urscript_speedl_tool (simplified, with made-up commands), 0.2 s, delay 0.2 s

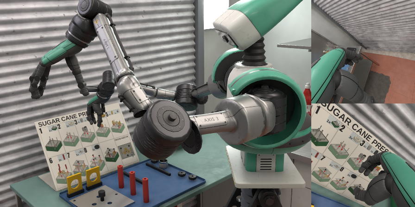R -269 490 1520, 0 100 0, -60 0 80, 36, tips 15 23 124, 23 73 125, 7 74 125, -10 40 66, -21 39 59. L -242 213 921, 0 100 0, 100 0 -8, 96, tips 15 12 123, 21 -106 124, 4 -106 125, -13 -107 122, -28 -104 102. Base. Camera 739, -1 26 96, 100 4 0

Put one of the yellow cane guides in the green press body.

right: speedl(in_tool([0.185, -0.098, 0.133, 0.04, 0.01, -0.08]), a=5)
right: rq_move(182)
right: set_thumb([0.003, 0.008, 0.002])
right: set_index([0.001, -0.016, 0.001])
right: set_middle([0.000, -0.020, -0.002])
right: set_ring([-0.005, 0.000, -0.002])
right: set_little([0.005, -0.001, 0.000])
left: speedl(in_tool([0.000, 0.000, 0.000, 0.00, 0.00, 0.00]), a=5)
left: rq_move(0)
left: set_thumb([0.000, 0.000, 0.000])
left: set_index([0.000, 0.000, 0.000])
left: set_middle([0.000, 0.000, 0.000])
left: set_ring([0.000, 0.000, 0.000])
left: set_little([0.000, 0.000, 0.000])
set_base([0.000, 0.000, 0.00])
